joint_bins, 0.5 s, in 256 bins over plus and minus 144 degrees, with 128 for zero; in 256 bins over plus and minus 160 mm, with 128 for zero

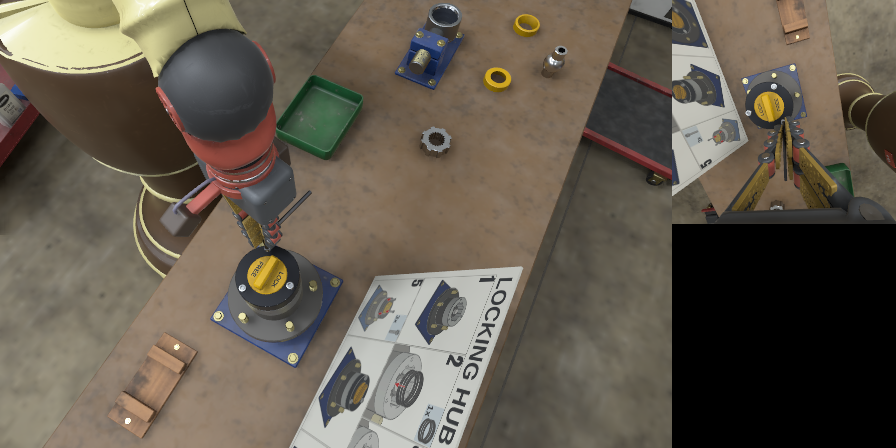R joints 35 9 32 95 0 43 -104, 471 -305 185, 0 -1 -100, -94 35 -1, 4. Torso joints 259. Camera 629 -487 726, -13 38 -91, 94 35 1

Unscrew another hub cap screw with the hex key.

128 127 128 128 128 128 93 0 128
